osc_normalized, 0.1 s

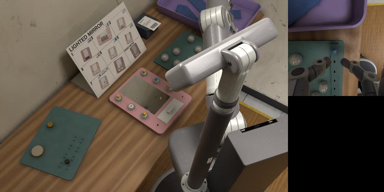R 683 -325 114, -5 -3 -100, -87 -49 6, 21, tips 0 -23 175, 30 119 162, 0 21 178, -30 124 157. Base. Camera -357 431 1270, 55 -18 -81, -31 -95 0

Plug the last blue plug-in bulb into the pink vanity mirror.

[-0.001, -0.001, -0.012, 0.000, 0.000, 0.000, 0.72, 0.000, 0.000, 0.000, 0.000, 0.007, -0.006, 0.000, 0.000, 0.000, 0.000, 0.000, 0.000, 0.000, 0.000, 0.000]
